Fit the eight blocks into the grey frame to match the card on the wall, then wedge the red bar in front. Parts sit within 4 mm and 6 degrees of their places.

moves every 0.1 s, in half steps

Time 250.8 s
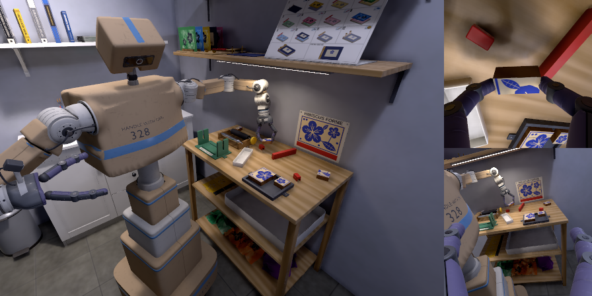C528 R416574358573507568565524428126t500426646i500574647e334594349 L563635530516597483586478455048t500532645i500467646e505560567

L492496467505538507500
L494496467505538507500
L494498467505538507500e532494464
L494500467505538507500e532484462
L494498467503540508500e533480459
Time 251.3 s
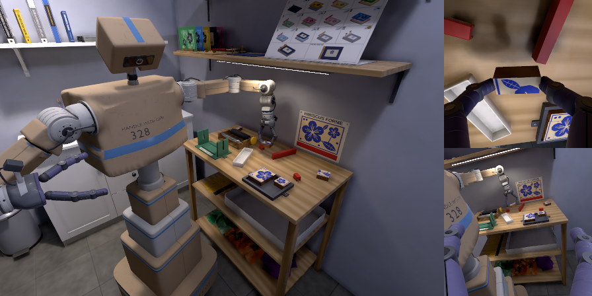C528 R416575358573507568564525428126t500426646i500574647e334594349 L561635521503599484566486426048t500532645i500467646e513560558

L492498469504538509500e530482454
L494498469504538509500e531480448
L494500469506538509500e530480442
L494500469504538509500e530484442
L494502467504538509500e527482434
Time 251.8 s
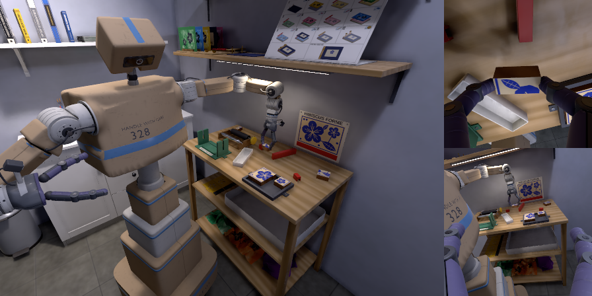C528 R416575358573507568564525428126t500426646i500574647e334594349 L560635514491599489540493409048t500532645i500467646e520555544

L494504467504536509500e523482427
L492506469504536511500e525486424
L494508469504538511500e524488418
L495510474504534509500e516496422
L497512484501528508500e510506435
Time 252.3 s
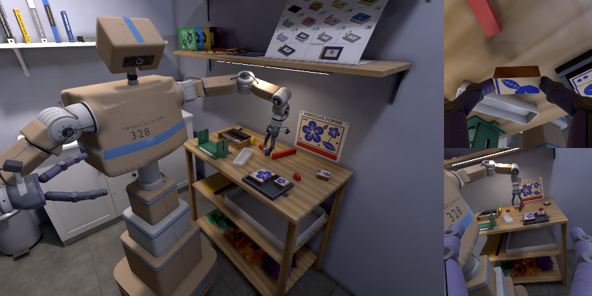C528 R416575357573507568564525428126t500426646i500574647e333594349 L559638505479598497508499400048t500532645i500467646e526551525

L497508492501518506500
L498504498
hold
hold
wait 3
L497498505
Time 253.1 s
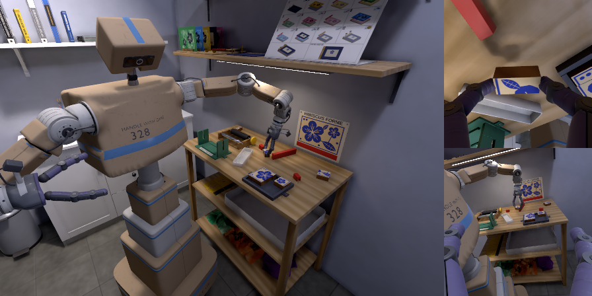C528 R415575357573507568565524428126t500426646i500574647e334594349 L559639504476597500500500400048t500532645i500467646e527552520

L495498505
L496498503
hold
hold
B501500500
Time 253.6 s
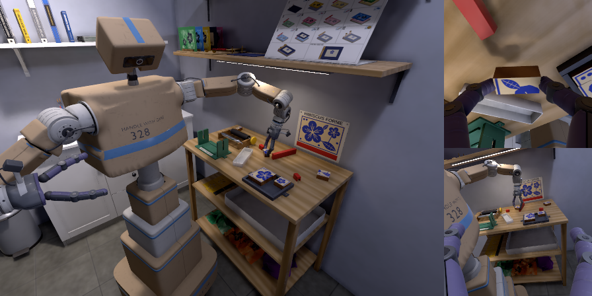C528 R415575357573507568565524428126t500426646i500574647e334594349 L558639505476597500501500400048t500532645i500467646e527552520

B506499500
B517496500
B527494500
B532493500
B532492500
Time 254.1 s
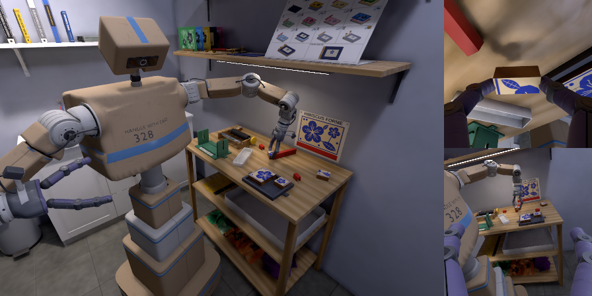C528 R421575351573507568564524428126t500426646i500574647e340594342 L564640499476597500501500400048t500532645i500467646e533553512

B527493500
B517496500
hold
hold
hold
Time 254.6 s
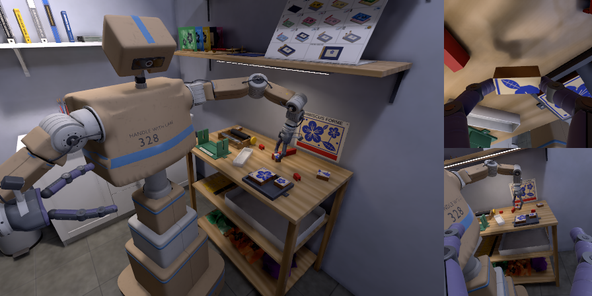C528 R427574344573507568565524428126t500426646i500574647e345594336 L570639491476597500501500400048t500532645i500467646e538552508

hold
hold
hold
hold
hold
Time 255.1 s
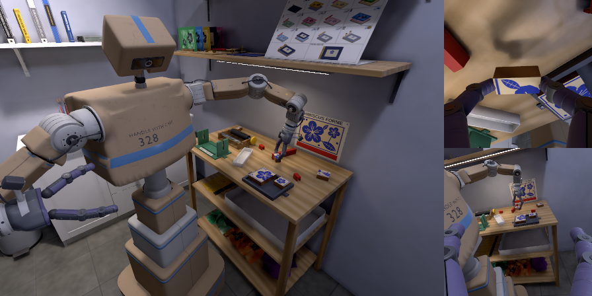C528 R427575344573507568565524428126t500426646i500574647e345594336 L570640491476597500501500400048t500532645i500467646e538552507

L494498487500510500500
L491498471500522500500
L486498458500532500500
L485496454500536500500
L485496452500538500500
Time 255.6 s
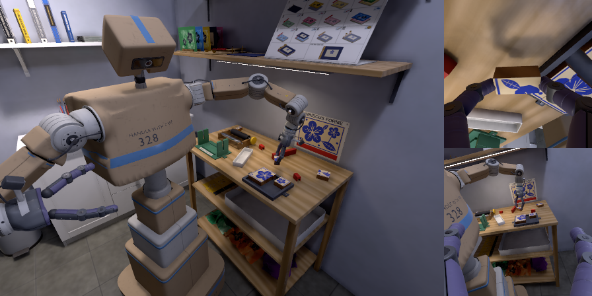C528 R427575344573507568565525428126t500426646i500574647e345594336 L568640483476597505480500402048t500532645i500467646e539551501

L485496450500538500500
L485498450498538500500
L485498450498540500500
L485498452500538500500
L485498450500540500500
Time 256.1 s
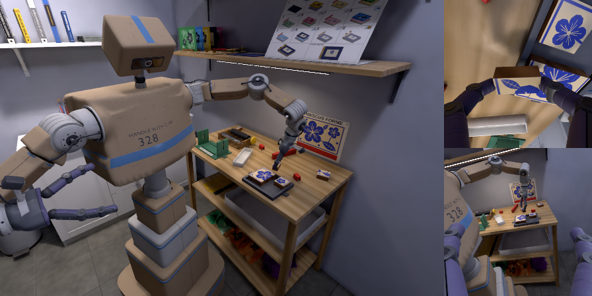C528 R427575344573507568565524428126t500426646i500574647e345594336 L565639470479597513447500415048t500532645i500467646e537550489

L485502450498538500500
L485504454498536498500
L487508464500532498500
L492508477500524500500
L496506491
